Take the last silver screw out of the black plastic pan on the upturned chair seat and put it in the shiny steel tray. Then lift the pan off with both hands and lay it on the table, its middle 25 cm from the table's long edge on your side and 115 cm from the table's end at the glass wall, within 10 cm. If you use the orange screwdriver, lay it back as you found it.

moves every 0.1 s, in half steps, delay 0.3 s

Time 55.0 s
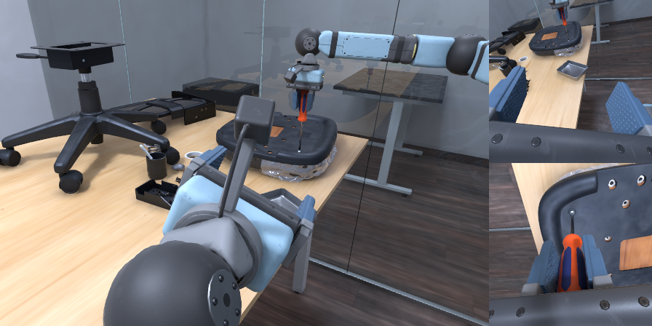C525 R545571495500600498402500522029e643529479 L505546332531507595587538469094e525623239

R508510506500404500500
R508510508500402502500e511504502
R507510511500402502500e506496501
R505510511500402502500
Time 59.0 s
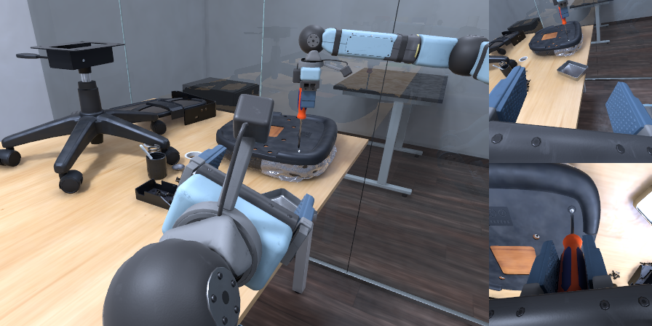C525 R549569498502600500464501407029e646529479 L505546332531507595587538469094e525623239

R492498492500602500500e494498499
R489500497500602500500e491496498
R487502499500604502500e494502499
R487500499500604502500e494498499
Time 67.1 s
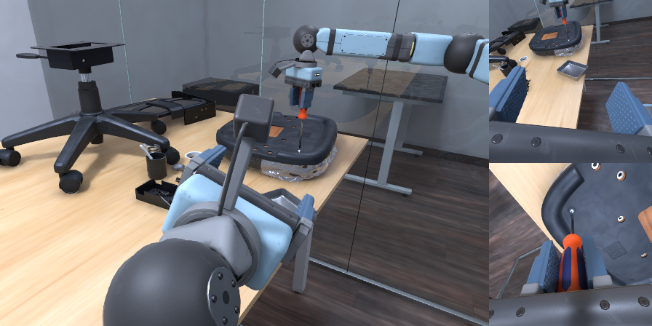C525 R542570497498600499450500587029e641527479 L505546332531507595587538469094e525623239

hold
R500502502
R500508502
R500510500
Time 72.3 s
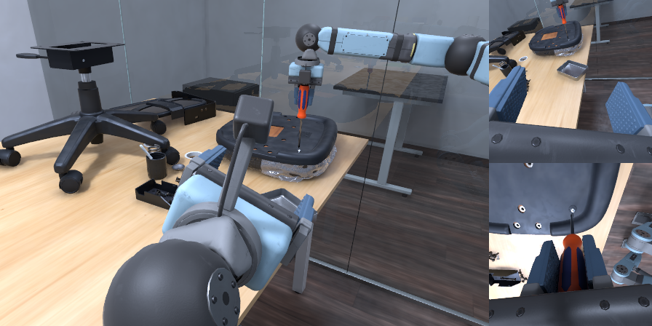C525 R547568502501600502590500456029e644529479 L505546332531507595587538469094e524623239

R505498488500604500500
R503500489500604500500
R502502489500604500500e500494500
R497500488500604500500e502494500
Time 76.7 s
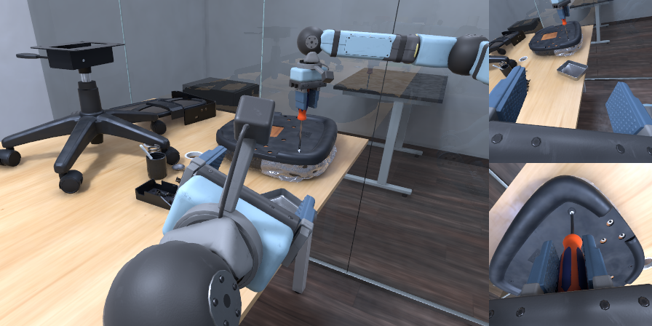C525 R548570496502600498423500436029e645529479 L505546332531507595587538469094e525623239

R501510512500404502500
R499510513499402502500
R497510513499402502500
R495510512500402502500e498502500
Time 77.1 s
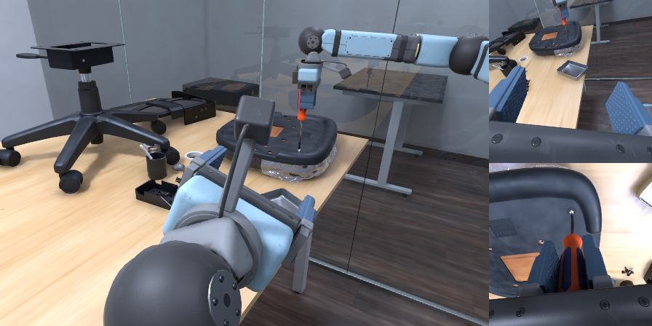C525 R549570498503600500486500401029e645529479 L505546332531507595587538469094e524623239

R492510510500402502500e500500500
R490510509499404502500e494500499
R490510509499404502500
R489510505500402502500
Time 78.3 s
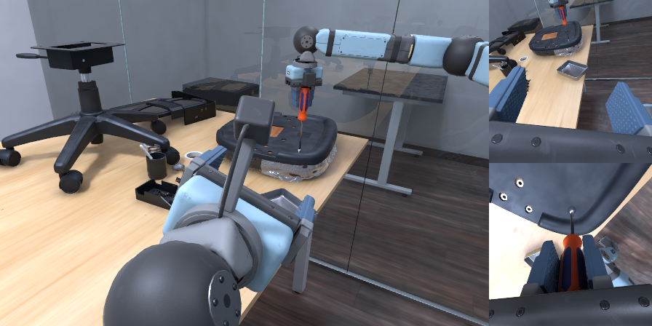C525 R544570502501600502594499533029e641529479 L505546332531507595587538469094e524623239

hold
hold
hold
hold
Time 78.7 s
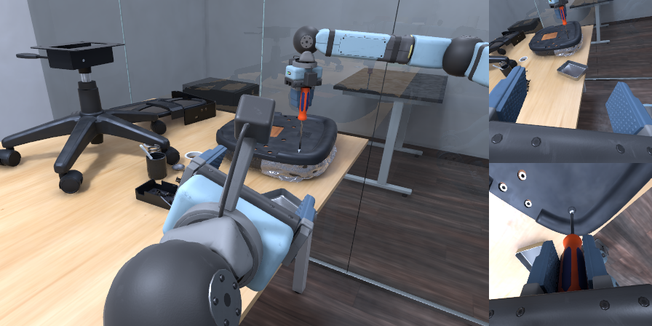C525 R544570502500600502593499537029e641529479 L505546332531507595587538469094e524623239

R498502500
R498494500499504502500
R502490500498522500500
R506488501500546500500
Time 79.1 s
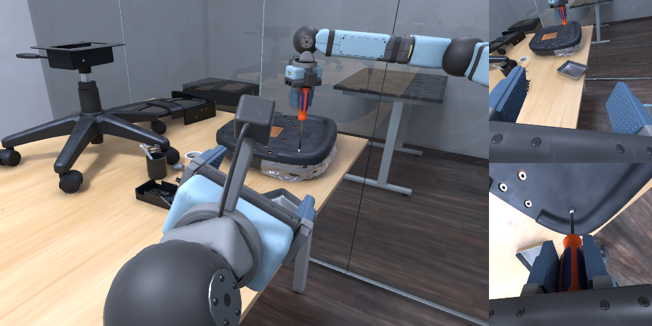C525 R544570502500600502593499537029e641529479 L505546332531507595587538469094e524623239

R509494502500572500500
R511498502500592500500e508492500
R512500499500602500500e509492502 Le506498499
R511498495500604500500e511498502
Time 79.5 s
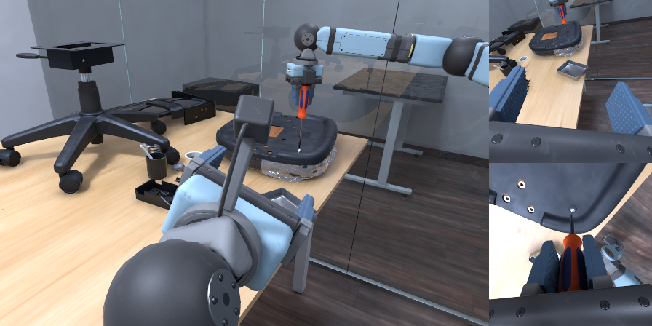C525 R545568502500600502600500504029e642530479 L505546332531507595587538469094e524623239

R511502493500604500500e509498502
R508504492500604498500e506500501 Le500500500
R506500490500604498500e502498500
R505500488500604498500e504498499
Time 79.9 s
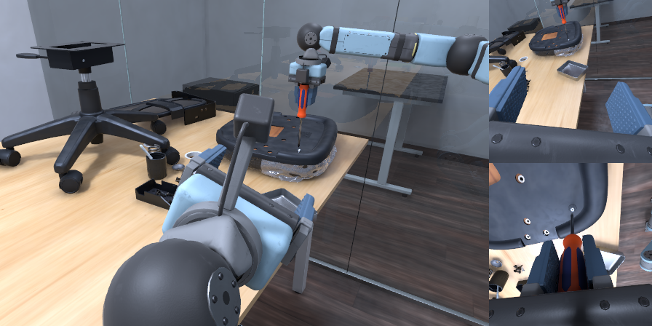C525 R547568501501600501573500432029e644528479 L505546332531507595587538469094e525623239

R503498489500604500500
R502500489500604500500
R497502488500606500500
R495502489500606500500e498496500
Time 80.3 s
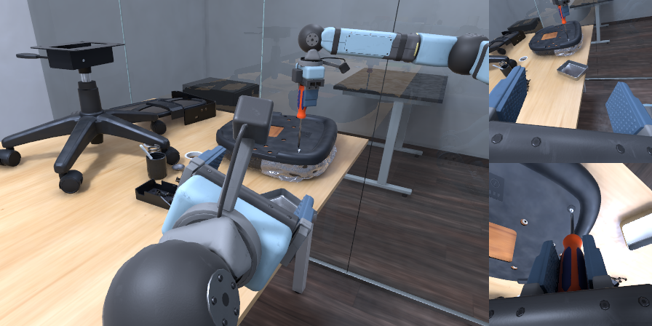C525 R548568499502600500503500400029e645528479 L505546332531507595587538469094e524623239

R493500489500604500500e500494500
R494498491500600500500e494494499
R492500494500582500500
R493500496500558500500
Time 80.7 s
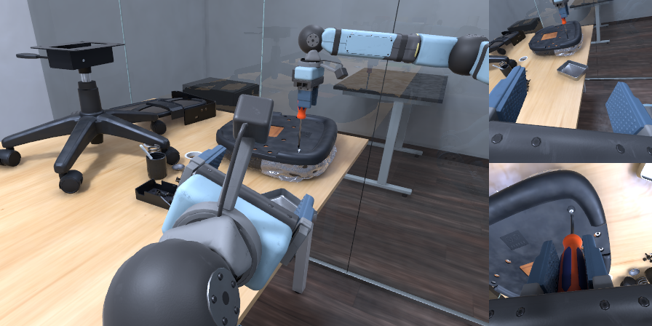C525 R548569497502600498430500429029e645528479 L505546332531507595587538469094e525623239

R498500499500532500500
R500500500
hold
hold
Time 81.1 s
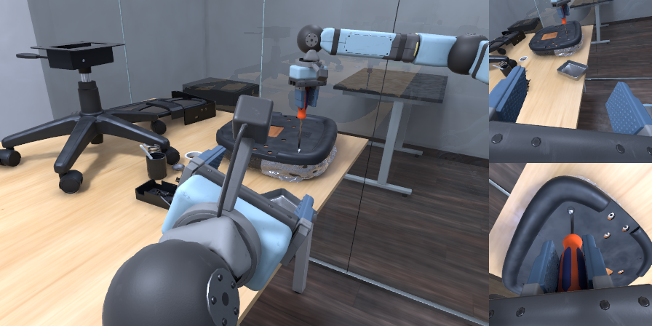C525 R546569496501600498405500468029e644528479 L505546332531507595587538469094e524623239

R500504500
R500508500502500500500
R500510500
R500510500
hold
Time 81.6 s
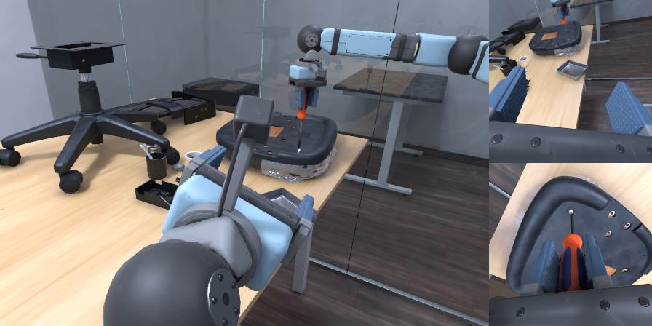C525 R546570496501600498405500468029e644528479 L505546332531507595587538469094e524623239

R500510502500498500500
R500510502498480500500
R503510503500460500500
R505510505500436500500e504500501
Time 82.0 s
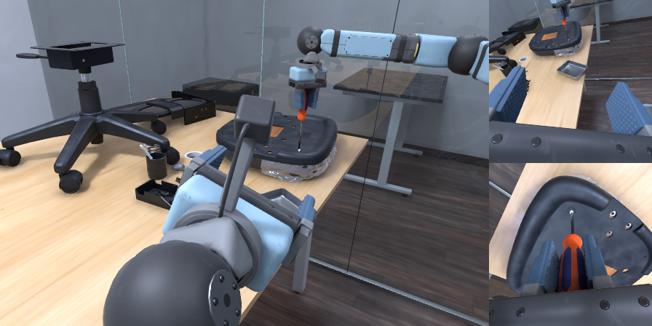C525 R546570496501600499405500468029e644529479 L505546332531507595587538469094e524623239

R508510508498416500500e504498501
R507510511498406500500e504502501
R505510511500406500500e502506501
R503510512500406500500e504506501
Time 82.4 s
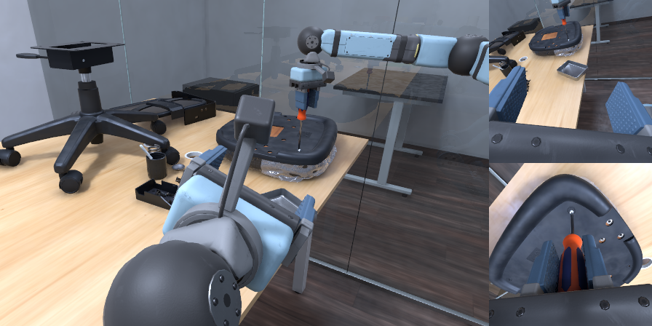C525 R547570496502600499423501436029e645528479 L505546332531507595587538469094e524623239

R501510512500406500500e500502500
R499510513500404500500e502504500
R497510513500406500500e502506500
R495510514500406502500e498502500
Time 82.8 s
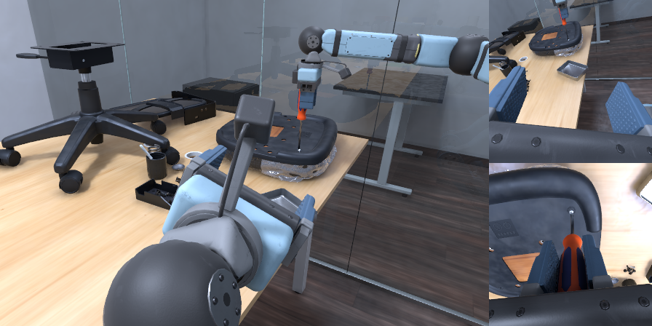C525 R549570498503600500484500401029e645529479 L505546332531507595587538469094e525623239

R493510512500406502500e500506500
R490510511500406502500e492502500
R490510509500406502500e492500500
R489510505500406502500e494502499
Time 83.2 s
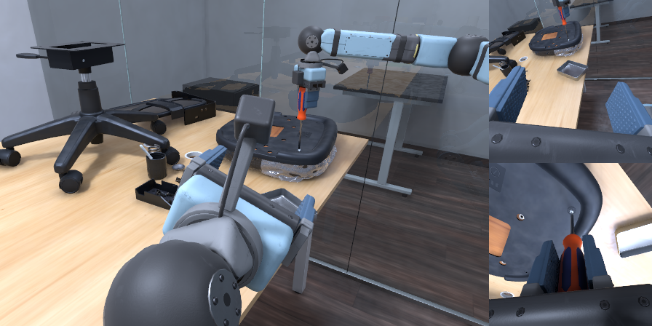C525 R548570501502600501552500415029e644529479 L505546332531507595587538469094e525623239

R487510505500406502500
R486510503500404502500
R488510501499408502500
R490510500499426502500
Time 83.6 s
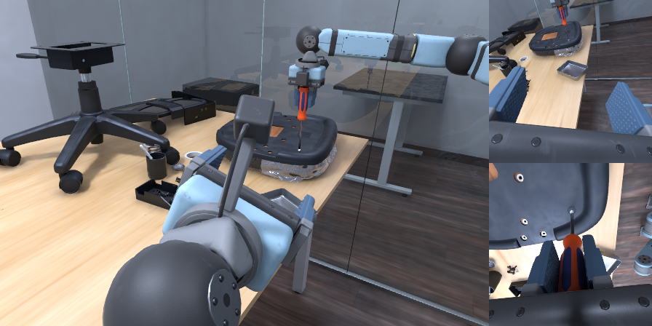C525 R546570502502600502595499469029e642529479 L505546332531507595587538469094e524624239

R492510500499446502500e498500500
R496510499500470502500
hold
hold
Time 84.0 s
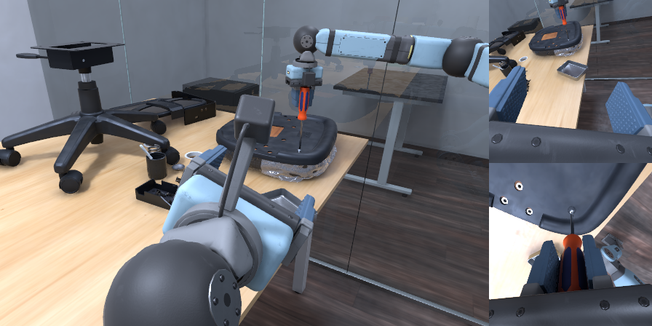C525 R544570502501600502596498529029e641530479 L505546332531507595587538469094e524623239

hold
hold
R498502500
R499496502499504502500
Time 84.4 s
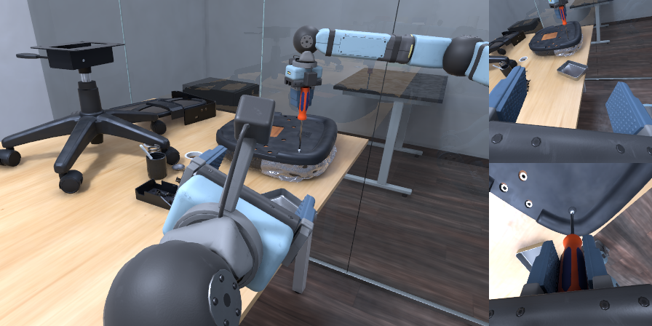C525 R544570502500600503593499537029e641529479 L505546332531507595587538469094e525623239

R502490501499522502500
R506488501500546500500
R508494500500574500500
R511500502500596500500e506492501
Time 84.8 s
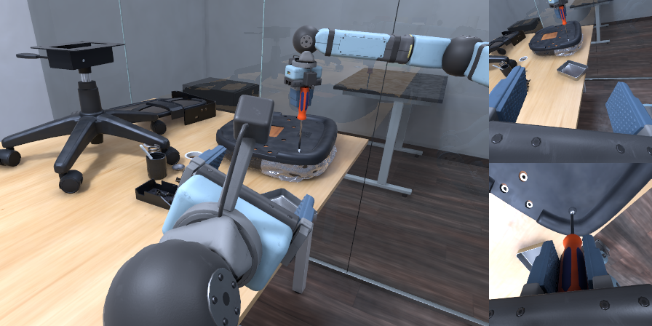C525 R544569502499600502594500534029e642529479 L505546332531507595587538469094e525623239

R512502499500604500500
R511500495500606500500
R511500493500606500500
R508502492500602500500e506494501
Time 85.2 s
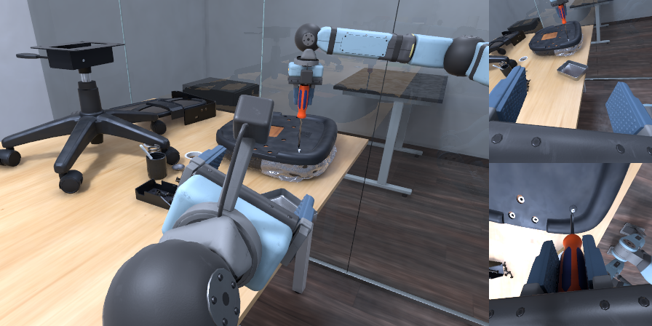C525 R546568502501600502596500474029e643528479 L505546332531507595587538469094e524623239

R506502492500584500500
R505500495500560500500
R501500498500532500500
hold
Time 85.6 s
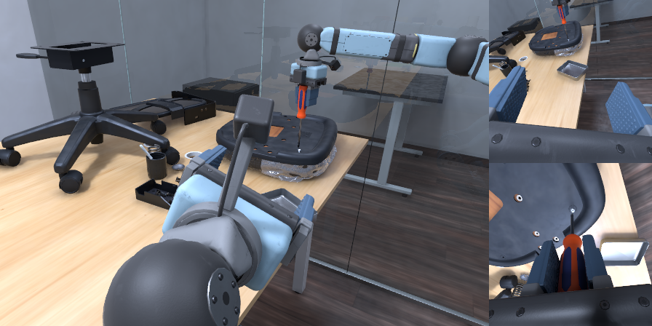C525 R548569501502600501550500414029e645528479 L505546332531507595587538469094e524623239

hold
R500498498500500500500
hold
R500500500
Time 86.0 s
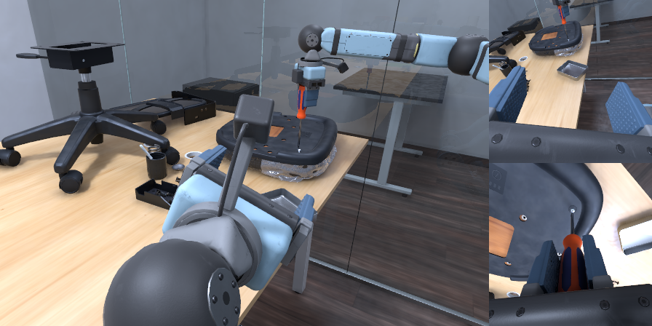C525 R548569500502600501532500405029e645528479 L505546332531507595587538469094e524623239

R502504500
R502506500499500502500
R500510500
R500510500
R500508500
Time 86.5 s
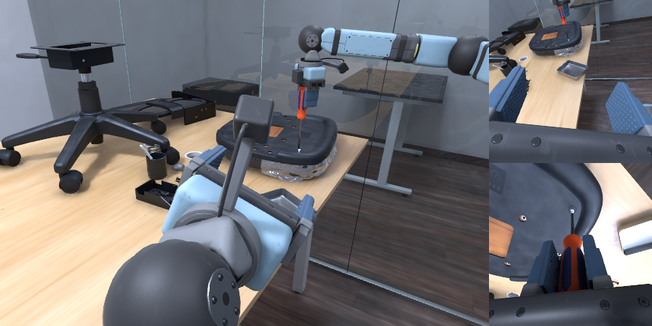C525 R548569500502600501531500405029e645529479 L505546332531507595587538469094e524623239

R500508502500498498500
R499508502500482498500
R499508504500464498500
R498508507500440500500
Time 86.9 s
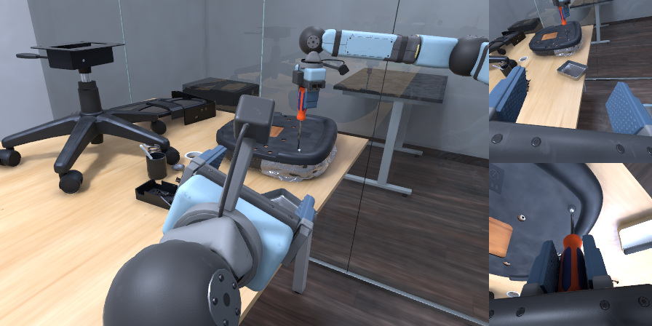C525 R548570500501600501532500405029e645529479 L505546332531507595587538469094e524623239

R496508507500422500500e494496499
R494508508500416498500
R491508506501414498500
R491508504502414500500
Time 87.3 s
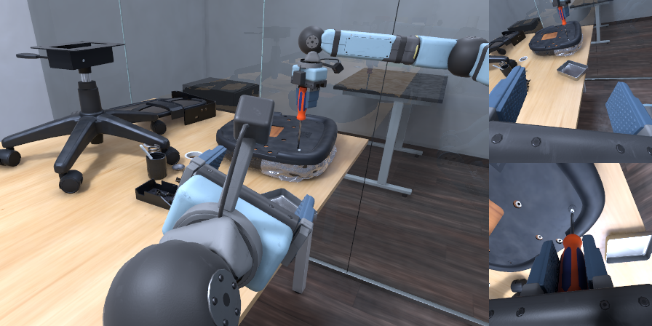C525 R548570501500600501568501427029e645529479 L505546332531507595587538469094e524623239

R493508504500414500500e492498500
R492508502500414498500
R492508500501416498500
R494508499501432498500
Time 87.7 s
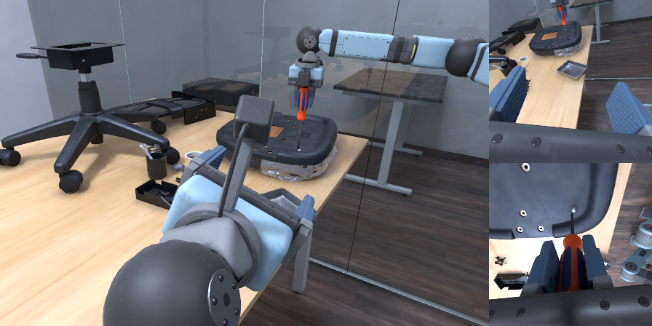C525 R546570502499600502598501483029e643529479 L505546332531507595587538469094e524623239

R496508501500452498500
R500508502500472498500
hold
R502508501
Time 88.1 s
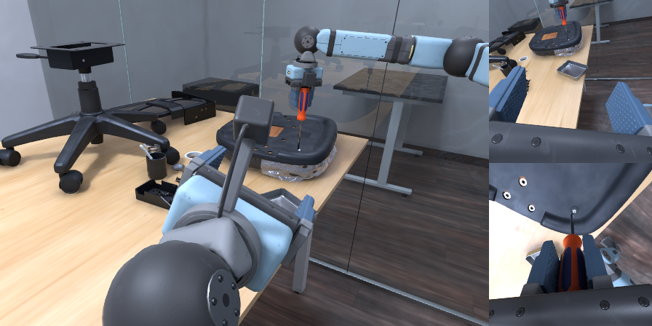C525 R544570502498600502594501533029e642530479 L505546332531507595587538469094e525623239

hold
hold
R503500503
R505494503500504498500
R505490503500522498500
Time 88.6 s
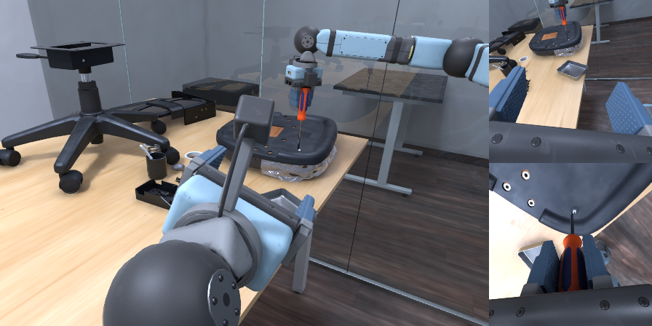C525 R544570502498600502593501537029e642530479 L505546332531507595587538469094e525623239

R507488502500546500500e500486500
R509494502502574500500
R512500499500596500500
R512502497500604500500
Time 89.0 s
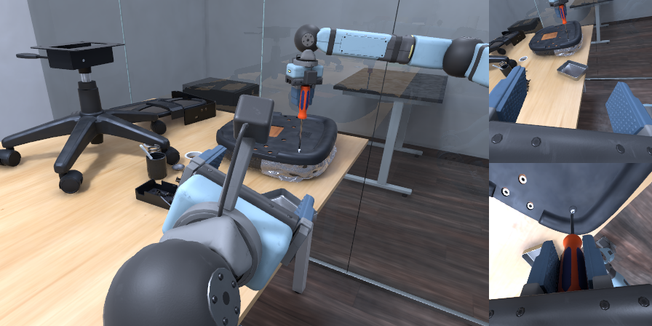C525 R545568502499600501598500520029e642529479 L505546332531507595587538469094e524623239

R512502497500606498500e506498501
R511502493500606498500e506492501
R508502492500602500500
R506500492500584500500
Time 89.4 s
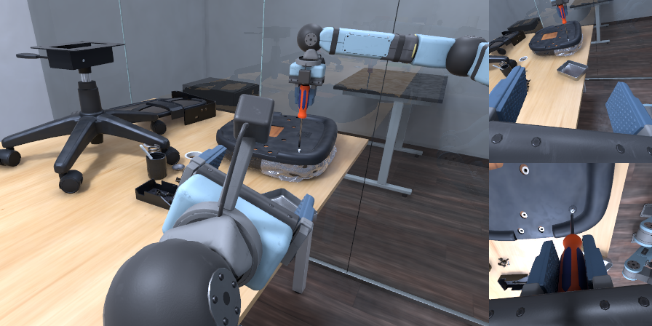C525 R547569502501600502584500446029e644529479 L505546332531507595587538469094e524623239

R504500493498560500500
R501500496498532500500
R502500500500510500500
R500500500
